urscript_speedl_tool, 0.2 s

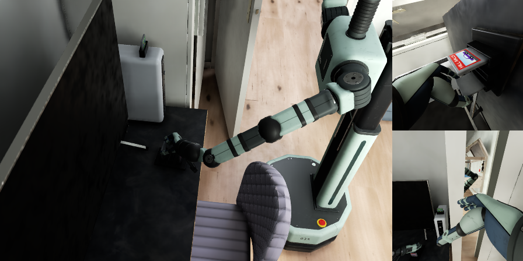R 245 565 1287, -51 60 -61, -83 -18 52, 81, tips 13 -10 103, 18 89 104, 3 90 105, -11 90 102. L -89 1161 961, -80 58 15, -20 -2 -98, 32, tips 13 -9 104, 13 -69 105, 5 -38 53, -8 -36 47. Camera 1234, 2 74 67, 100 -3 0

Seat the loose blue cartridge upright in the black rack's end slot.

speedl(in_tool([0.000, 0.000, 0.000, 0.00, 0.00, 0.00]), a=5) # right
rq_move(0) # right
set_thumb([0.000, 0.000, 0.000]) # right
set_index([0.000, 0.000, 0.000]) # right
set_middle([0.000, 0.000, 0.000]) # right
set_ring([0.000, 0.000, 0.000]) # right
speedl(in_tool([0.002, -0.002, 0.003, 0.00, 0.00, 0.00]), a=5) # left
rq_move(150) # left
set_thumb([0.000, 0.020, 0.000]) # left
set_index([0.000, -0.020, 0.000]) # left
set_middle([0.000, 0.000, 0.000]) # left
set_ring([0.000, 0.000, 0.000]) # left
